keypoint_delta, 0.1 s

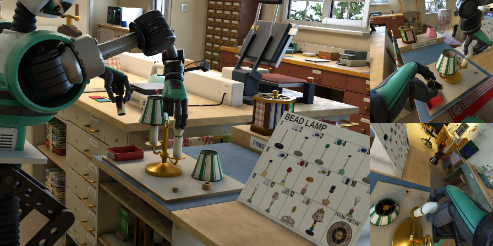R 6 380 1660, 2 100 0, 12 0 -99, 24, tips 11 27 124, 24 66 125, 6 66 125, -10 43 56, -22 41 51. L -203 350 1854, 21 82 -53, -93 0 -36, 21, tips 15 -29 125, 24 -65 125, 6 -66 125, -10 -42 58, -22 -41 53. Base. Camera 572, 1 22 98, 100 -6 0

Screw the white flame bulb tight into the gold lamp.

R502499499499501506499501497t500499500i500502500m500501500r500499500l500500500 L501500500513500504486500494t500493499i500502500m500504499r500500499l500500500 B500500500
